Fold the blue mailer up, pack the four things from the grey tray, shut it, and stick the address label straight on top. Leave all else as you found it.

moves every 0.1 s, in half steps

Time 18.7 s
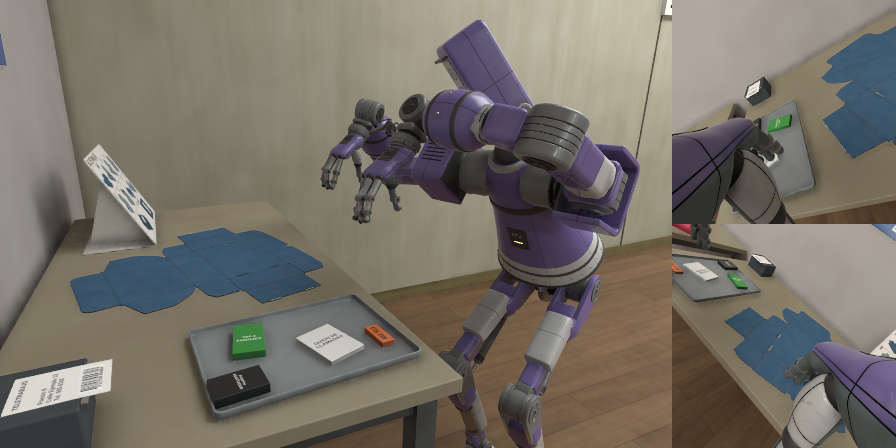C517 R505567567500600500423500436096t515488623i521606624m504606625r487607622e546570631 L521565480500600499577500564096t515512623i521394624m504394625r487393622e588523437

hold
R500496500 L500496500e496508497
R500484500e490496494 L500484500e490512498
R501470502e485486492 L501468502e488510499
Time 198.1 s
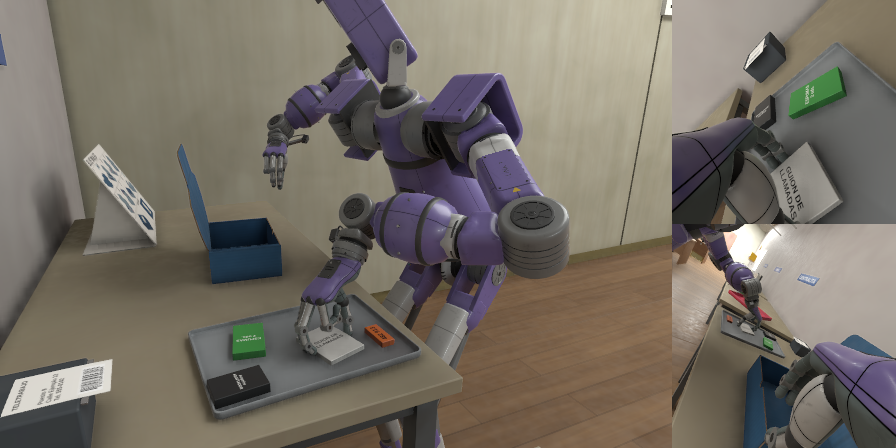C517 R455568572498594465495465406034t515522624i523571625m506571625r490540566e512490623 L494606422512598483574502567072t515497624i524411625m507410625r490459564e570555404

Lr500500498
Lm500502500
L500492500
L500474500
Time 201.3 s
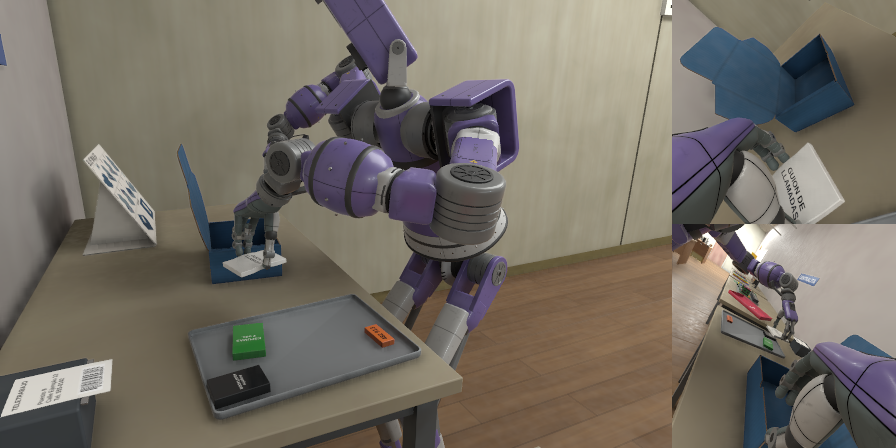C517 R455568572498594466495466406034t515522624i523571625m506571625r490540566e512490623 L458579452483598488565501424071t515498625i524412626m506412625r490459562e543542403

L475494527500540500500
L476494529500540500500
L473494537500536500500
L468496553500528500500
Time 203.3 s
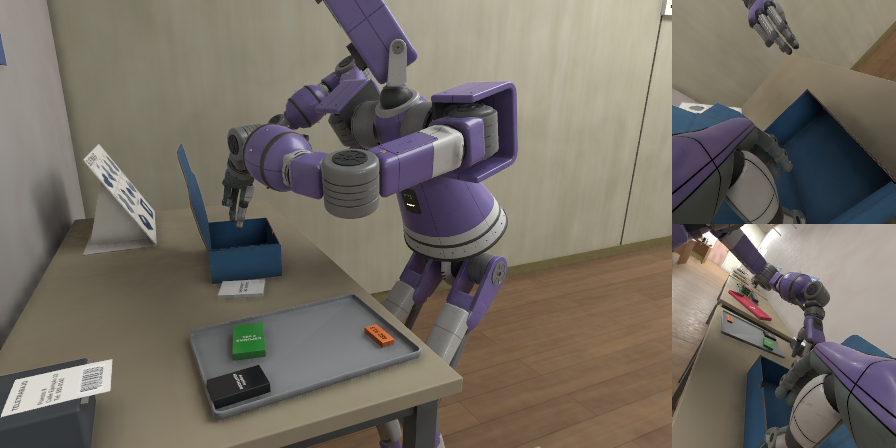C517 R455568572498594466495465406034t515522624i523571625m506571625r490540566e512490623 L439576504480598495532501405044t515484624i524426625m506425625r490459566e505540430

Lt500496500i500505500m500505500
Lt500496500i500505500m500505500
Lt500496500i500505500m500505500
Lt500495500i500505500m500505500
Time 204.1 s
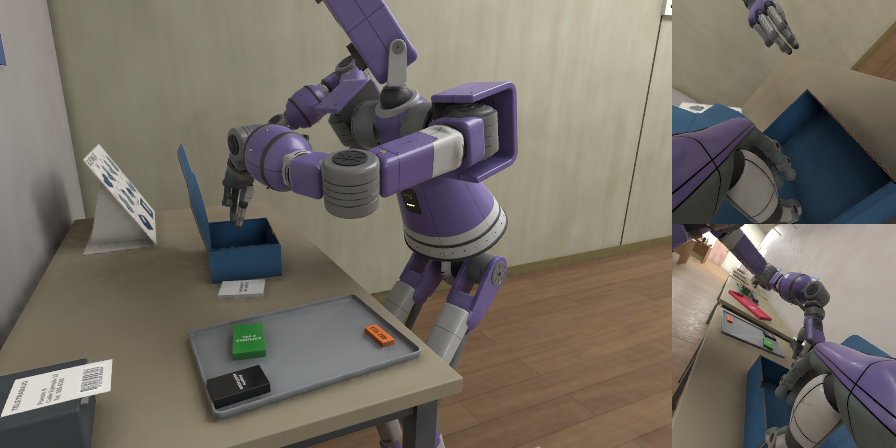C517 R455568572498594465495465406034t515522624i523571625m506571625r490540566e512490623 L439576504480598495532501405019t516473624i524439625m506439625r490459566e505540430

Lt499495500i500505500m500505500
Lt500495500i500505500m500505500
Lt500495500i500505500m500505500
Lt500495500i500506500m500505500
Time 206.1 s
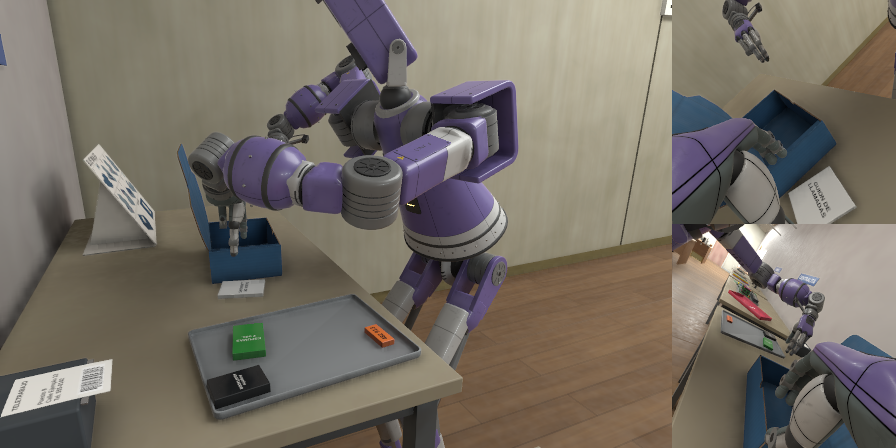C517 R455568572498594465495465406034t515522624i523571625m506571625r490540566e512490623 L445580473499600502509502400088t515505624i524401626m506402625r490459566e512542422

L502536486499502498500
L501534493
L500518496
hold
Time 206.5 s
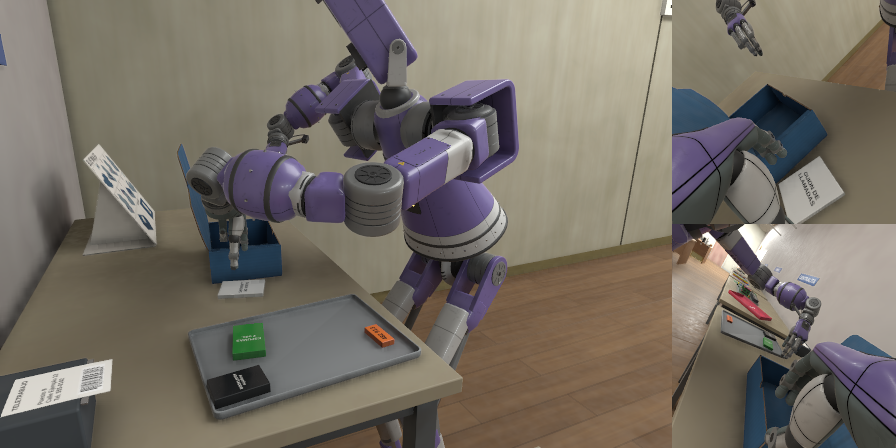C517 R455568572498594466495465406034t515522624i523571625m506571625r490540566e512490623 L446585471500600502508502400088t515505624i524401626m506402625r490459566e513545422

L500500500
hold
L501516506i500501500
L501544517
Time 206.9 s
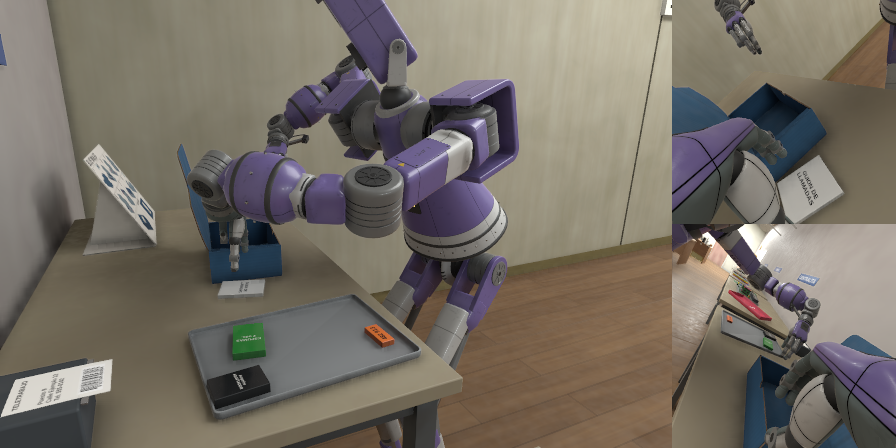C517 R455568572498594466495465406034t515522624i523571625m506571625r490540566e512490623 L446586471500600502508502400088t515505624i524402626m506402625r490459566e513545422

L503564525500498500500
L502570528e502532513
L502564528e500528513
L500552524e498522514
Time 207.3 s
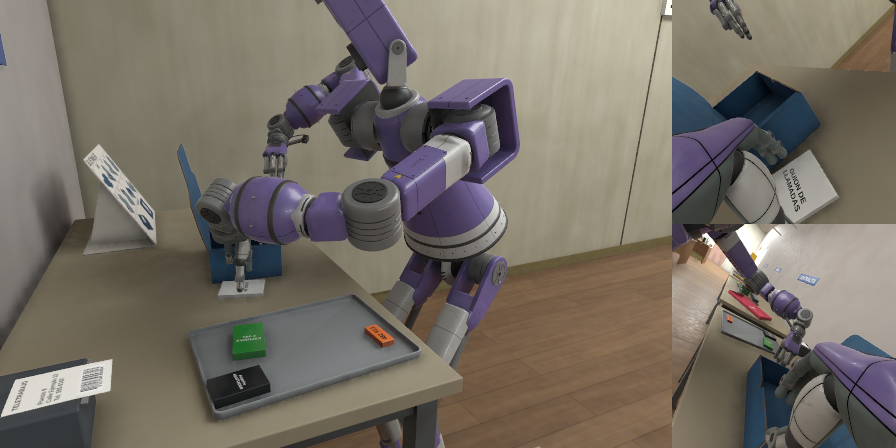C517 R455568572498594466495465406034t515522624i523571625m506571625r490540566e512490623 L446601477500600502509502400087t515505624i524403626m506402625r490459566e513552425

L499534521
L500524520
L498514514
hold
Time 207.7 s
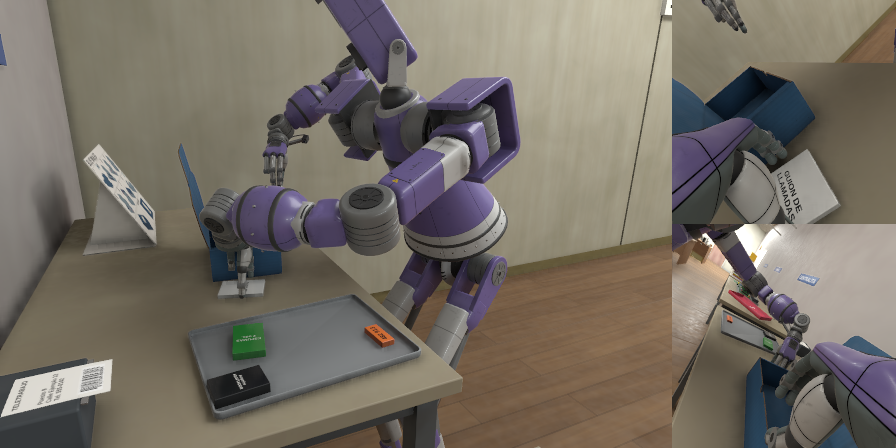C517 R455568572498594466495465406034t515522624i523571625m506571625r490540566e512490623 L446606480500600502509502400088t515505624i524403626m506402625r490459566e513555428

Lm500501500
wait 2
L500502500
L500506500
L500510500
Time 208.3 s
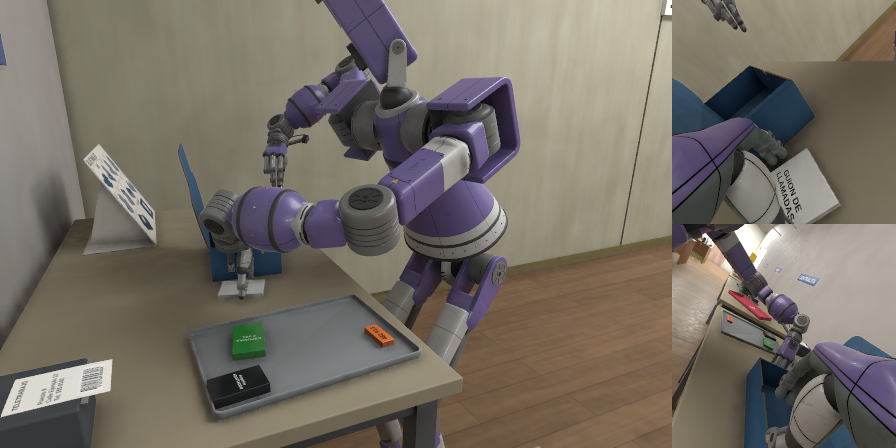C517 R455568572498594465495465406034t515522624i523571625m506571625r490540566e512490623 L446606480500600502509502400087t515505624i524403626m506403625r490459566e513555428

L500512500
L500510500
hold
L500500500
Lm500499500
hold
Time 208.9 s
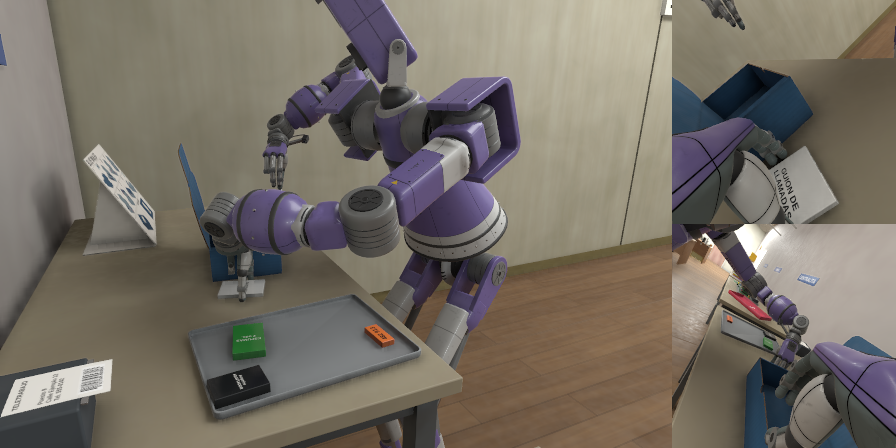C517 R455568572498594466495465406034t515522624i523571625m506571625r490540566e512490623 L446608480500600502509502400088t515505624i524403626m506402625r490459566e513556428

Lt500499501
hold
hold
Lt500497500i500503500m500504500
Li500504500m500505500
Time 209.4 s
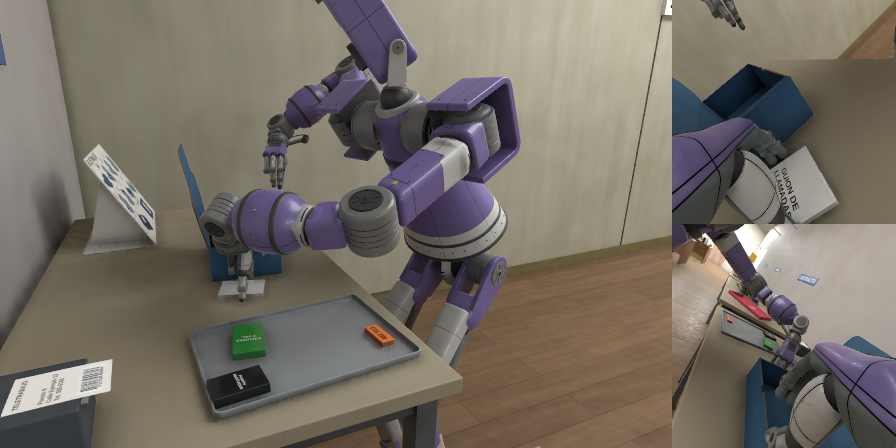C517 R455568572498594465495465406034t515522624i523571625m506571625r490540566e512490623 L446608480500600502509502400086t515504625i524403626m506403625r490459566e513556428

Lt500497500i500504500m500505500
Lt500496500i500504500m500505500
Lt500495500i500504500m500505500
Li500504500m500505500
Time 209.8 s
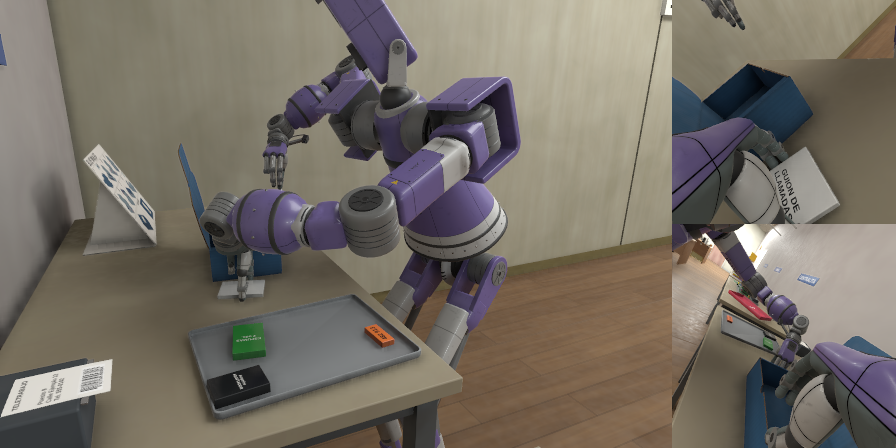C517 R455568572498594466495465406034t515522624i523571625m506571625r490540566e512490623 L446608480500600501509501400077t515502624i524409626m506410625r490459566e513556428

Lt500495500i500504500m500505500
Lt500495500i500504500m500505500
Lt500499500i500504500m501500500
Lt500497501i500500499m500501500
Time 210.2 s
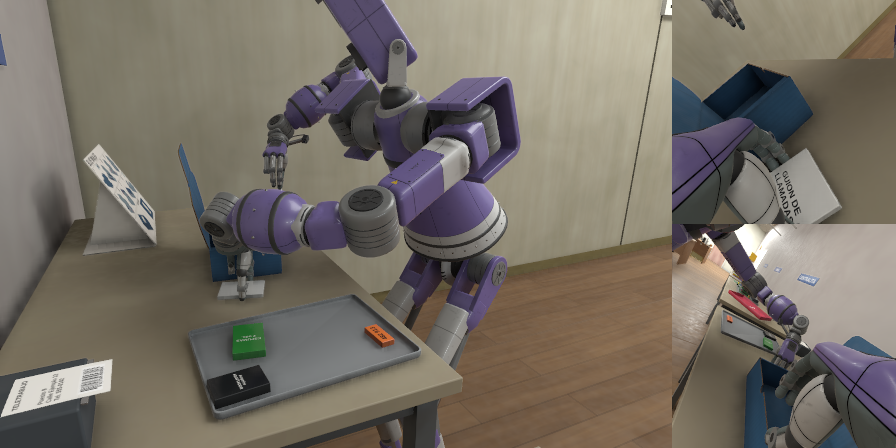C517 R455568572498594466495465406034t515522624i523571625m506571625r490540566e512490623 L446608480500600501509501400073t515500624i524413625m506413625r490459566e513556428

Lt500493501i500501500m500502500r500500499
Lt500493501r500500497
hold
Lr500500497
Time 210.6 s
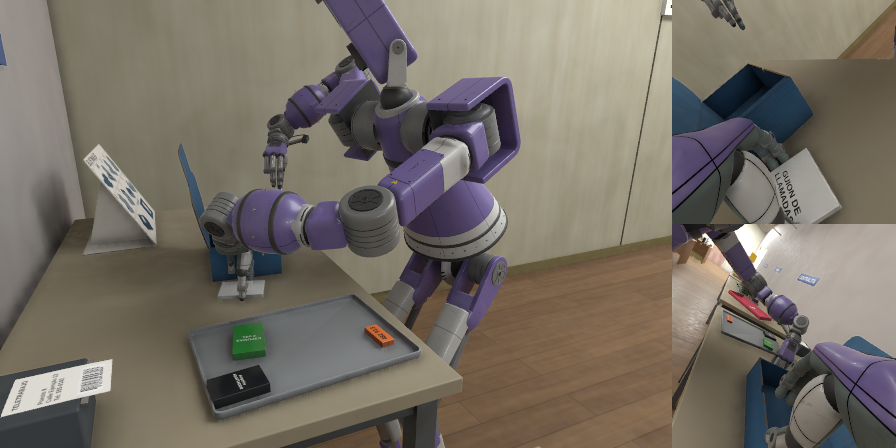C517 R455568572498594466495465406034t515522624i523571625m506571625r490540566e512490623 L446607480500600501509501400073t515500624i524412625m506413625r490459563e513556428

hold
Lr500499498
hold
L500500500
L500494500
L500486500
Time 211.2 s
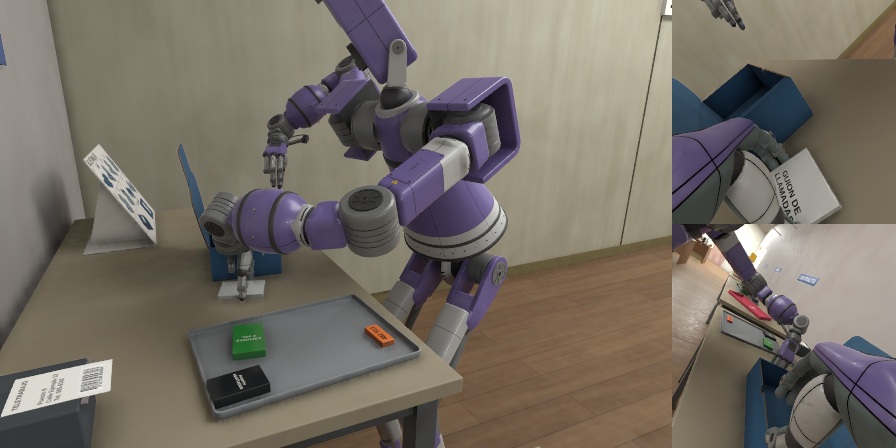C517 R455568572498594466495465406034t515522624i523571625m506571625r490540566e512490623 L446607480500600501509501400072t515499625i524412625m506413625r490458561e513556428

L500478500
L502474499
L501466497
L501464497
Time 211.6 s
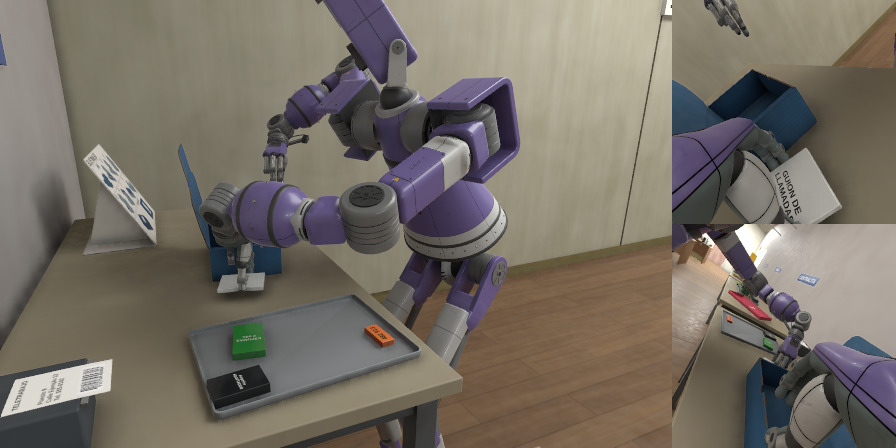C517 R455568572498594465495465406034t515522624i523571625m506571625r490540566e512490623 L446602480500600502509502400072t515499625i524412625m506412625r490458561e513553427

L499476498
hold
hold
L500494500
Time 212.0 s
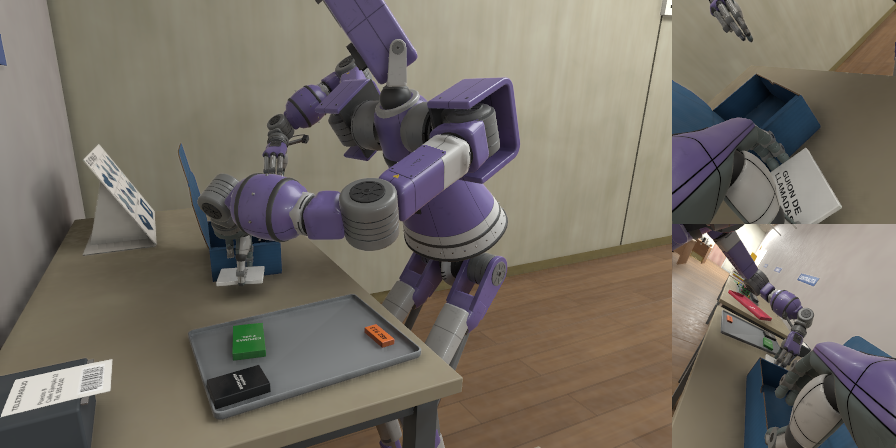C517 R455568572498594465495465406034t515522624i523571625m506571625r490540566e512490623 L446599480500600502509502400072t515499625i524412625m506412625r490458561e512552426

L500462500
L498428501
L496416511e486454493
L494428525499498498500
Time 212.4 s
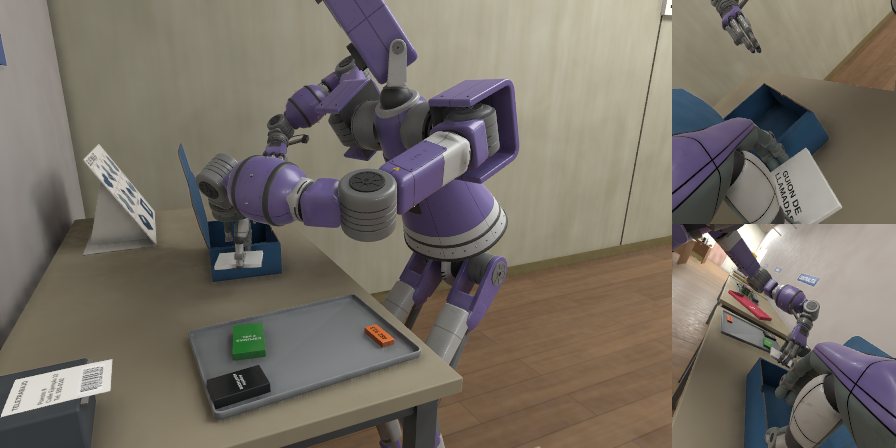C517 R455568572498594466495465406034t515522624i523571625m506571625r490540566e512490623 L446587481499600502509502400072t515499625i524412625m506412625r490458561e511547425

L488452554499494498500
L482476579502490499500
L479492596502488499500t501495500m500503500
L477498602500488500500
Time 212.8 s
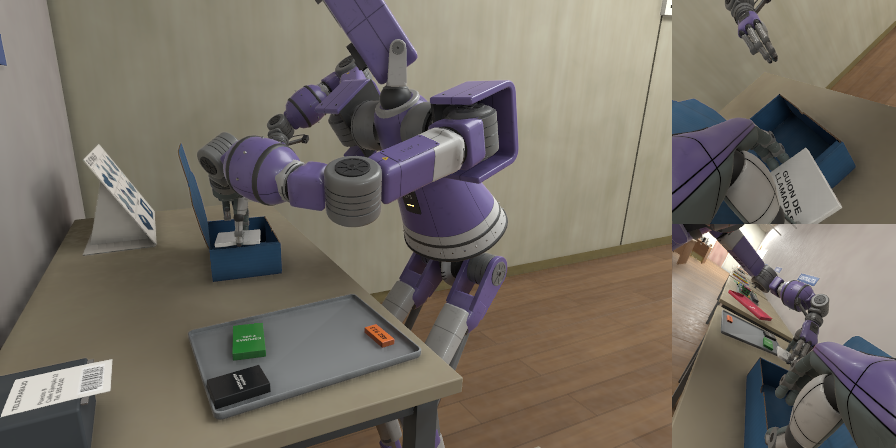C517 R455568572498594466495466406034t515522624i523571625m506571625r490540566e512490623 L443581495500600502515502401072t515499625i524412625m506412625r490458561e504543431

L476498604500488500500e460478555
L477498602501488502500e461456549
L476498600501488502500e462452556
L478498599500490500500e466470567
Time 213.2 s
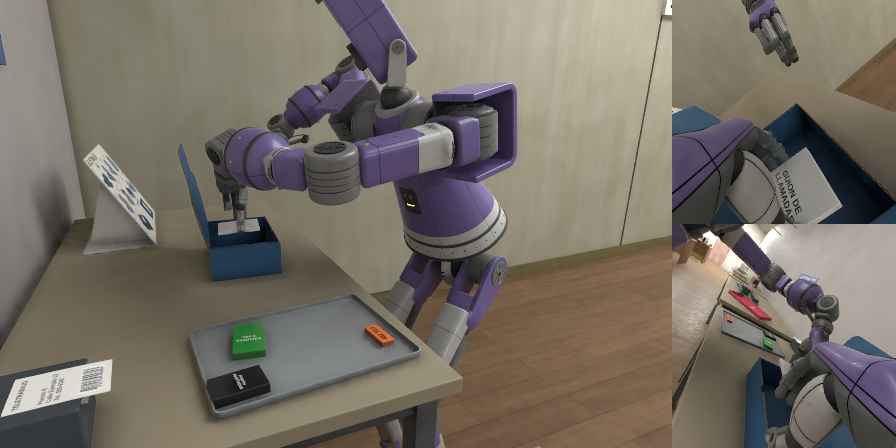C517 R455568572498594466495466406034t515522624i523571625m506571625r490540566e512490623 L438580516500600501524501403072t516499624i524412625m506413626r490458561e496536443

L476498602500490500500e467484580
L477504597501488502500e472490577
L483520577501490502500e484504563
L490542553501494502500e492520548
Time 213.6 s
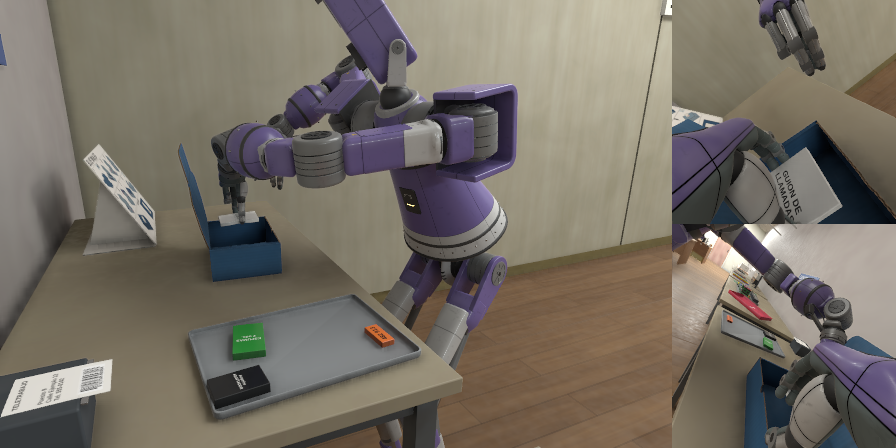C517 R455568572498594466495465406034t515522624i523571625m506571625r490540566e512490623 L434582535500600501531501405072t516499624i524412625m506413626r490458561e490534459

L494570529e500544533
L496586511e509556518
L500584500
L502574499
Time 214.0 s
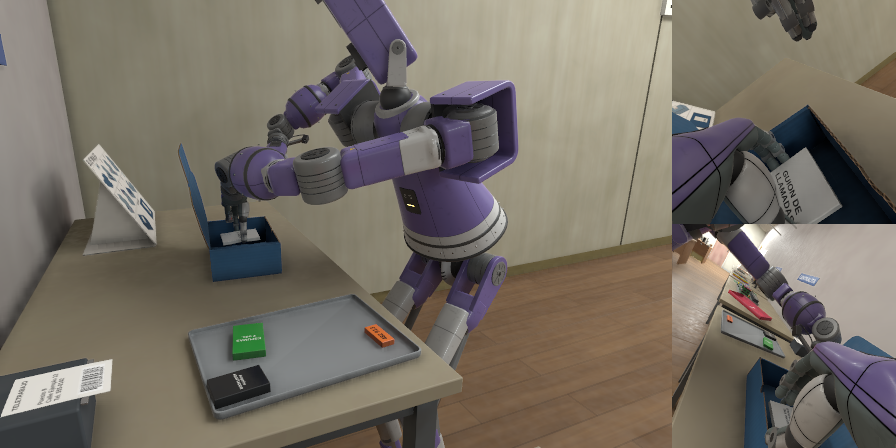C517 R455568572498594466495466406034t515522624i523571625m506571625r490540566e512490623 L433597539500600502532502405072t516499624i524412625m506413626r490458561e491544464

L500558500
L500538500
L499520498
Lt499495500i500502500
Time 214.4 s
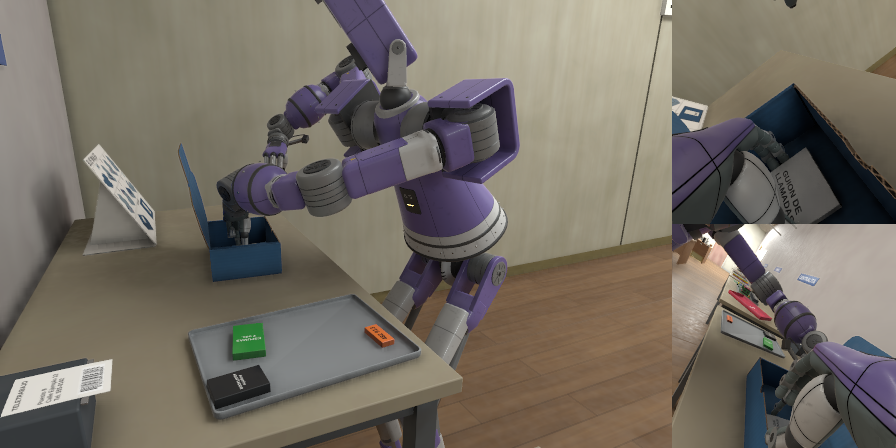C517 R455568572498594466495465406034t515522624i523571625m506571625r490540566e512490623 L433606539500600502532502405072t516499624i524412625m506413626r490458561e493549466

hold
L500500500
Lt500497500
Lt500499500i500501500m500501500
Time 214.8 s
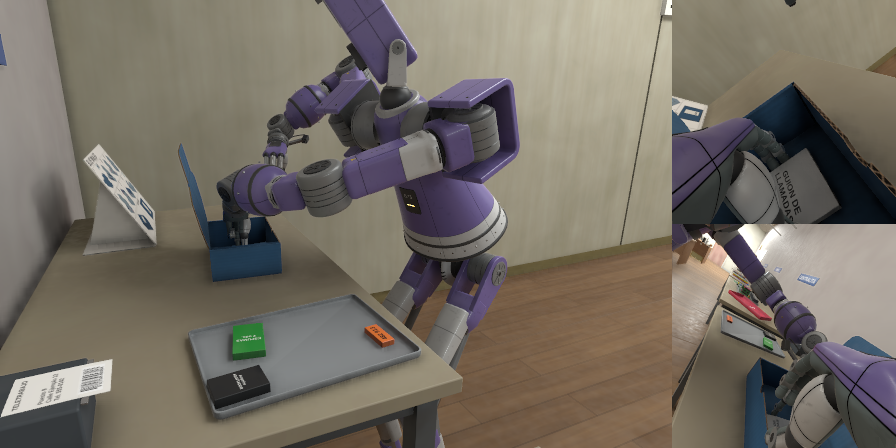C517 R455568572498594465495465406034t515522624i523571625m506571625r490540566e512490623 L433606539500600502532502405072t515499624i524412625m506413626r490458561e493549466

Lt501500500i500499500m500499500
Lt500501500i500498500m500498500
Lt500502500i500497500m500498500
Lt500503500i500497500m500497500
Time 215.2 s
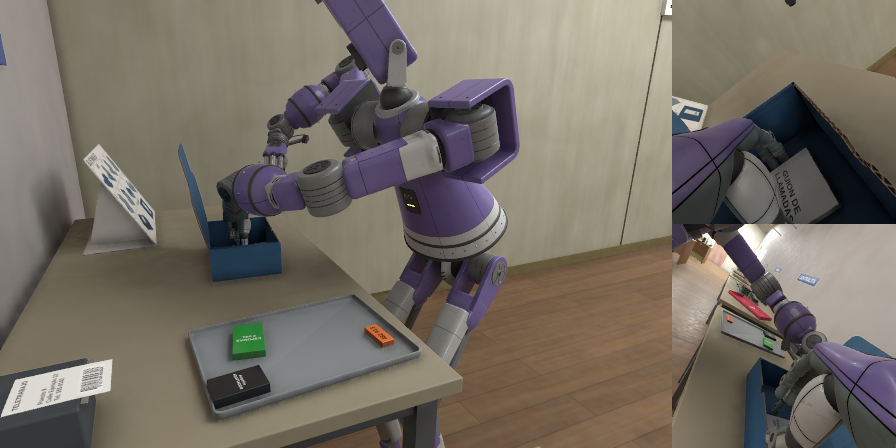C517 R455568572498594465495465406034t515522624i523571625m506571625r490540566e512490623 L433606539500600502532502405075t515501624i524411625m506411626r490458561e493549466

Lt500505500i500493500m500493500r500500501
Lt500503500m500493500r500501503
Lt500500501i500496500r500501504
Lr500501504
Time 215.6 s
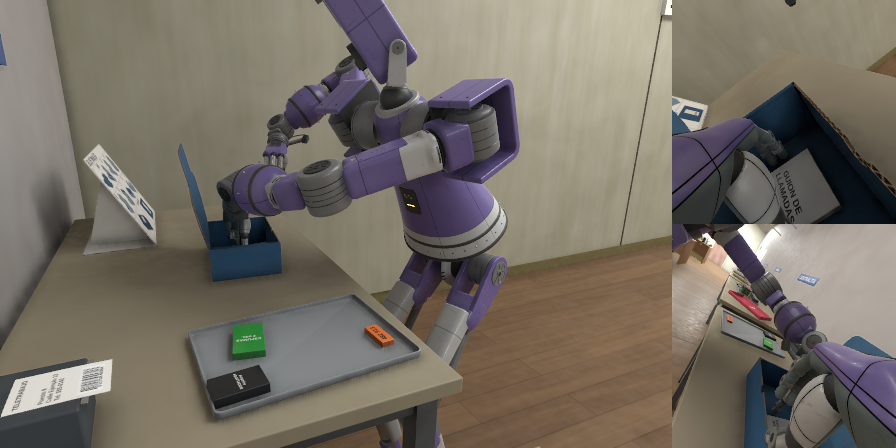C517 R455568572498594465495465406034t515522624i523571625m506571625r490540566e512490623 L433606539500600502532502405086t515505624i524403625m506403626r490459563e493549466

hold
hold
hold
hold
L500466500t500497500i500505500m500504500
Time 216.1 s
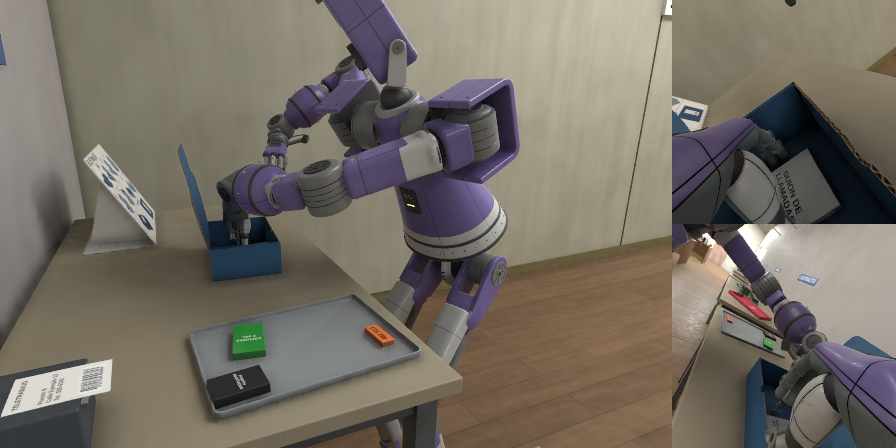C517 R455568572498594466495465406034t515522624i523571625m506571625r490540566e512490623 L433606539500600502532502405085t515504625i524403625m506403626r490460566e493549466

L500430500
L500408500t500497500i500505500m500504500e488446484
L501404497t500497500m500503500e490442483
L504408485e494448474
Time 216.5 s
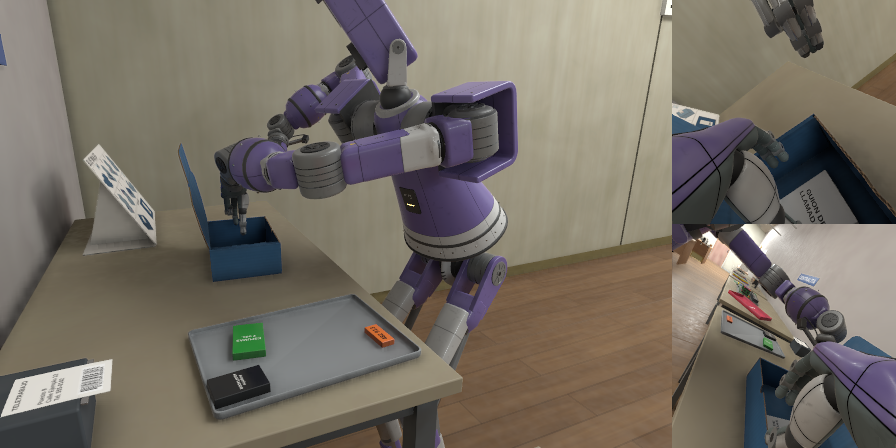C517 R455568572498594465495465406034t515522624i523571625m506571625r490540566e512490623 L433587539499600502532502405075t515499625i524409625m506408626r490460566e491540463

L507418468t500499500i500501500e500458462
L511440444t500493500i500505500m500504499r500500499e507466446
L516462426t500501500i499500500m500500499r501500500e518466427
L519482405t500495500i500502500m500503500r500500499e528478414
